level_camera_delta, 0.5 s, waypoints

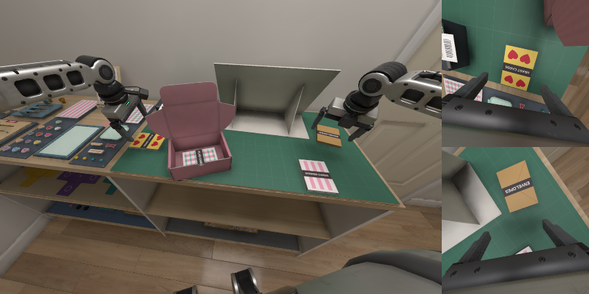R 395 330 408, 12 95 28, 86 4 -51, 109. L -307 330 441, 3 98 20, -16 21 -96, 110. Base. Head -14 45. Camera 435, 0 71 71, 100 0 0

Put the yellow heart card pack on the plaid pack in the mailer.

R553510535503489494501 L500500500 B500500500 E501500
